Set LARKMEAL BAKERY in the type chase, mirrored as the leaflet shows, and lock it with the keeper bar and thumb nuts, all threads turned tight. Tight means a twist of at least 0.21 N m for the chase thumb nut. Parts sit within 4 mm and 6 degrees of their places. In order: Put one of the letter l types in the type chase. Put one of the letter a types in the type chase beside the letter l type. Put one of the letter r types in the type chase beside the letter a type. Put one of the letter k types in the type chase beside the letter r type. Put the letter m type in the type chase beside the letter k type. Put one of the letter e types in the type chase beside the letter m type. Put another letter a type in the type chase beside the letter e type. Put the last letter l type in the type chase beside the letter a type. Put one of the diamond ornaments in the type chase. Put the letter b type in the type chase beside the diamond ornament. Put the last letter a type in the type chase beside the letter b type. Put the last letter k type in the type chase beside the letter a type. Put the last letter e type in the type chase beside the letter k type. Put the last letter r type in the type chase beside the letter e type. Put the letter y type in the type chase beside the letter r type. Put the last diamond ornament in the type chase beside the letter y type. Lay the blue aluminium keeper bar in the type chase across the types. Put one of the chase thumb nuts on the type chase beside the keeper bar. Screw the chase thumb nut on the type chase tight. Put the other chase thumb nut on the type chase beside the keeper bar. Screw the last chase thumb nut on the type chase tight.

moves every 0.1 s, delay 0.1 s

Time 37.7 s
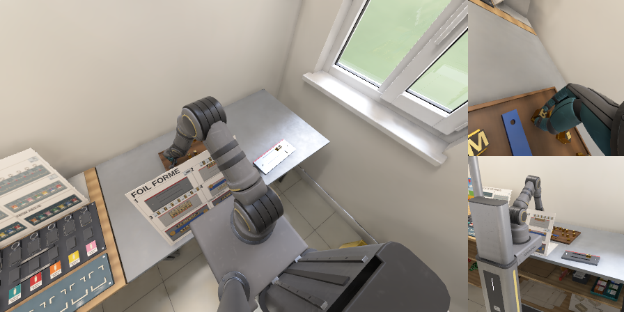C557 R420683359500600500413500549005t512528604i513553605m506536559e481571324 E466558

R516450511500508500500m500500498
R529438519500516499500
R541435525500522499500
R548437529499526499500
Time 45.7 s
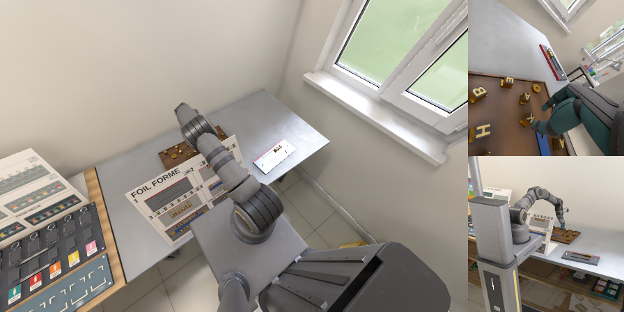C557 R469675386500600500595499469013t513521605i513557605m505536562e474592330 E466558

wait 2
R501500500
R501502501
R502505502
R502510503
R503517503
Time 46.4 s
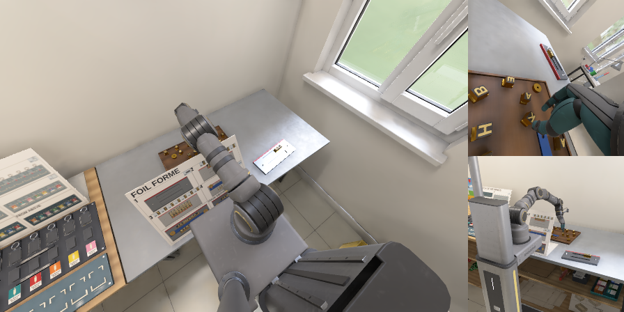C557 R468676386500600500595500468013t513521605i513557605m505536562e474592330 E466558

R502520503
R502518502
R501511501501500500500
hold
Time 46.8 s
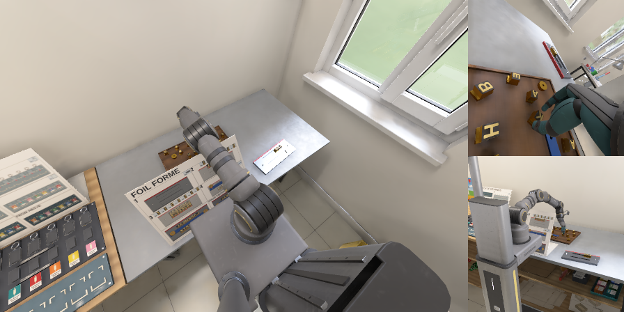C557 R469681387500600500595500468013t513521605i513557605m505536562e474597331 E466558

hold
hold
Rt500504500i500498500
Rt500506500i500496500
hold
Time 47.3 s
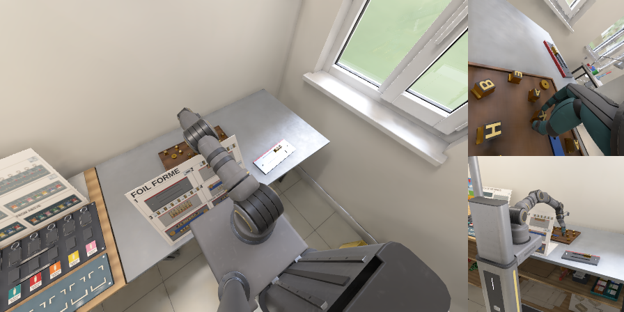C557 R469683387500600500595500468012t513522605i513557605m505536562e474598331 E466558

Rt500506500i500496500
Rt500506500i500496500
Rt500502499i500499500
Rt500505498i500495498m500500498
Rm500500497
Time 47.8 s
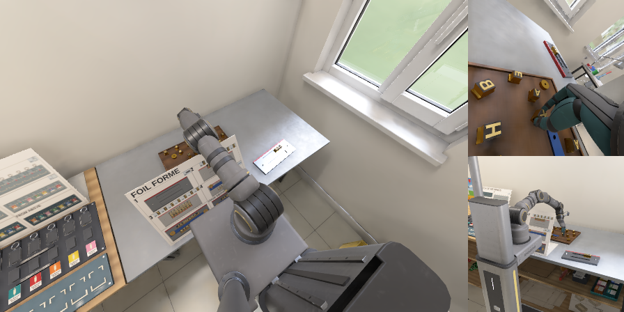C557 R469683387500600500595500468005t513527605i513554606m505536562e474598331 E466558

Rt500507498i501493498
Ri501494499m500500497
R500498500
R500490500m500500498
